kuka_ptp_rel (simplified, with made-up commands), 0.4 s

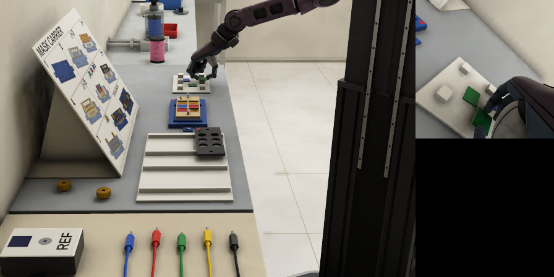R joints -52 13 53 93 56 -34 -11, 45 -526 16, 0 0 -100, 67 -74 0, 11, tips 14 22 90, 15 55 92, 5 37 59, -8 34 52, -17 33 48. Torso joints 833. Base. Camera 1250 627 522, -67 -63 -38, -69 73 1

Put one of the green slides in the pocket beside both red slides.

PTP_REL {A1 -0.75, A2 -0.33, A3 0.81, A4 2.09, A5 -0.69, A6 -1.29, A7 1.38}
GRIP(0.0)
SET_middle({middle_x 0.0, middle_y 0.0, middle_z -0.9})
SET_ring({ring_x 0.0, ring_y -0.1, ring_z -1.3})
